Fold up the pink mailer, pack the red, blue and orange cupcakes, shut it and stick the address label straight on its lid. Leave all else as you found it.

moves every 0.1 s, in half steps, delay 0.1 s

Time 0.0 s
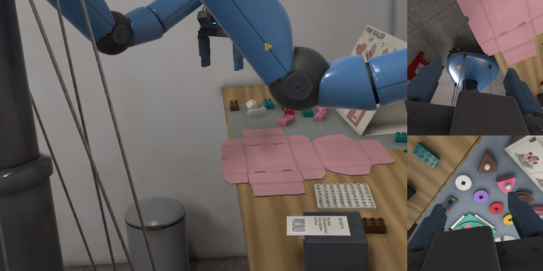C519 R611600455500600500579500439094e534554471 L507582624500600500579500439094e446549579

hold
B501502498
B505507492
B511513485
R498498504 B517519477
B522524471
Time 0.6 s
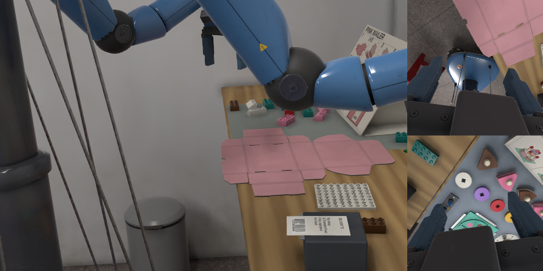C519 R608600453500600500576500435094e531554473 L512582626500600501576500435094e448549585

B526529465
B529534460
B532537455
B534538452
B535539452
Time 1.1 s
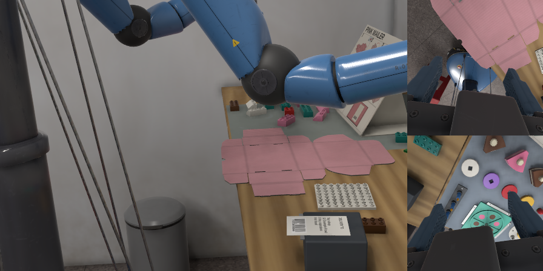C519 R596600452500600500566500425094e524554480 L525582636500600500566500425094e455549602

B535539452
B535538453
B533536456
B529533459
B526530464
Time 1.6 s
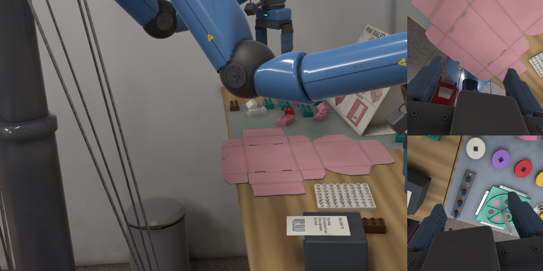C519 R582600451500600500552500415094e516554491 L545583646500600500552500415094e470549624

B522525470
B516519476
B511513483
B506507492
B502505495
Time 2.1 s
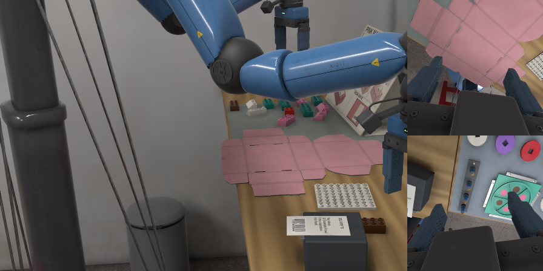C519 R575600451500600500544500410094e512554499 L556583649500600500544500410094e481549635

B502511490
B506522480
B509534470
B512544462
B515552454
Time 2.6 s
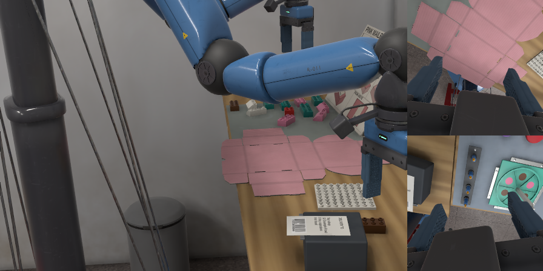C519 R563601451500600500537500407094e506554503 L559582649500600501537501407094e483549641

B517556449
B518559445
B518560444
B518559445
B516554450
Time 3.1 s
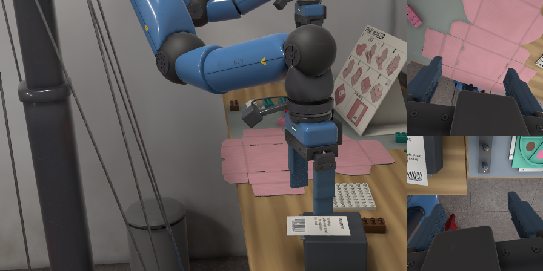C519 R533600461500600500517500402094e488554522 L569582656500600500517500402094e493549662

B514548455
B511541463
B509532471
B505520481
B502508492
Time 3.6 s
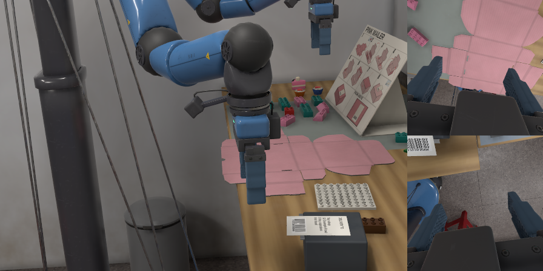C519 R513599472500600499503499400094e476554540 L578582659500600500503500400094e503549677

hold
hold
hold
hold
hold
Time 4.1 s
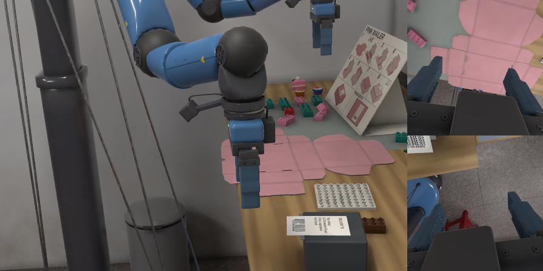C519 R512601470500600500502500400094e475554541 L578582657500600500502500400094e504549678

hold
hold
hold
hold
hold
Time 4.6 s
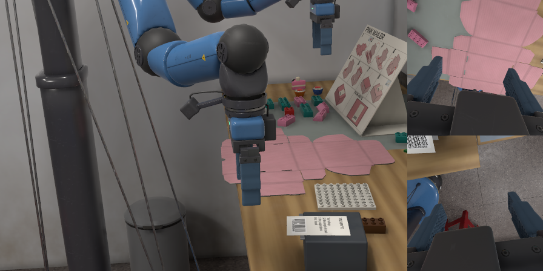C519 R512600471500600500502500400094e475554541 L578582658500600500502500400094e504549678

R498508501e500510500 L498508501e500510500
R500524503e500526500 L500526503e500526500
R501538502e500538500 L501540502e500538500
R502542499e500542500 L500542500e500542500
R502538499e500540500 L500536500e500540500
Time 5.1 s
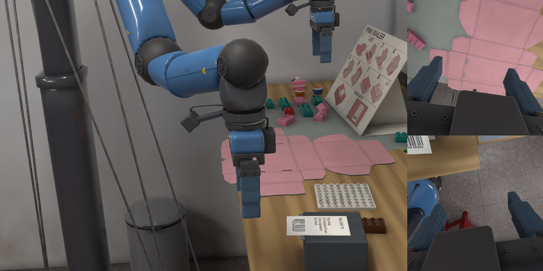C519 R512607471500600500502500400094e475559541 L578589658500600500502500400094e504554678

R500524500e500528500 L500524500e502528499
L500508500
hold
hold
hold
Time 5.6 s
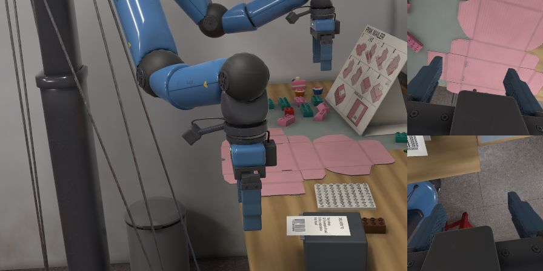C519 R513611471500600500502500400094e475565541 L578593658500600500502500400094e504559678

hold
R499504523500500500460 L482516496500500500460
R500508552500500500460 L463534493500500500460
R500510579502500499460 L440552492500502500460
R500510602503502500500 L423564489500502500460
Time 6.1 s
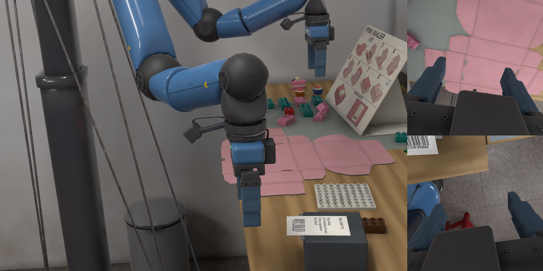C519 R513612479500600500502500400093e474567545 L572598657500600500502500400077e500562678

R500514619503500500460 L412576487500502500460
R502516625504500499460 L409580487
R503516626504502499472 L407582484500502500500
R503516626506502501500 L409584484
R503518626 L426586487
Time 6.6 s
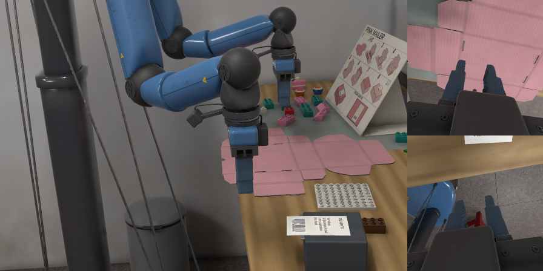C519 R513616512500600502501502400030e465577568 L548620653500600500500500400030e477574682

R503518626 L446586490498502501500
R501518628504500499500 L469574495
R503516626 L490558500
R506516627504502499500 L500532500
R503518626506502501500
